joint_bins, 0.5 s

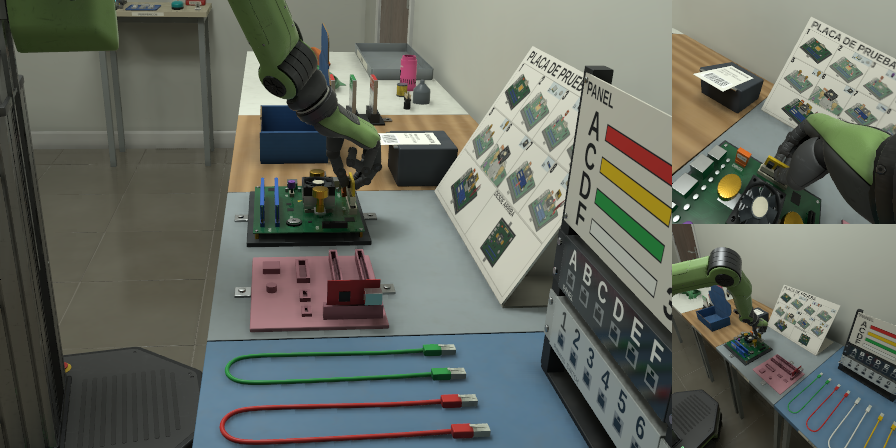R joints -49 123 115 -20 134, 476 -339 871, 2 17 -99, 99 -10 0, 4, tips 15 37 124, 24 57 125, 7 55 125, -10 43 56. Torso joints 656. Base. Camera 155 -1428 1273, 24 89 -39, 97 -26 2

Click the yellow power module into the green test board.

127 129 127 129 129 0 128 128 128 128 128 128 128 128 128 128 128 128 124 128 128 128
